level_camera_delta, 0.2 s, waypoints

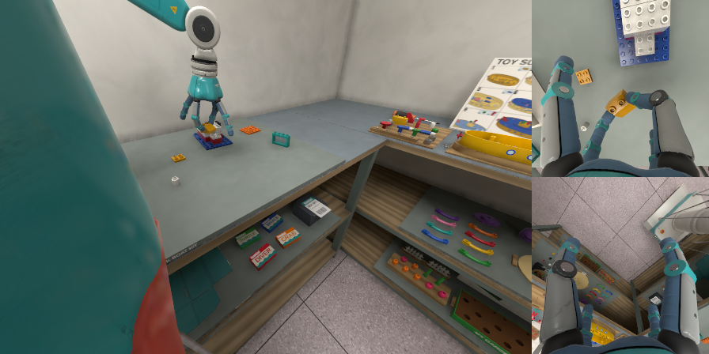R 521 -25 -135, 0 100 0, -61 0 79, 126, tips 0 -73 123, 72 0 123, 0 72 123, -72 0 123. L -169 163 501, -17 98 7, 34 0 94, 25, tips 0 19 121, 80 0 120, 0 -20 122, -77 0 122. Base. Head 52 34. Camera 274, 0 57 82, 100 0 0

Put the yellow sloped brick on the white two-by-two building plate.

R500500500t500500500i500500500m500500500r500500500 L496500535501534500485t500473481i498500501m500538470r500500500 B500500500 E500500
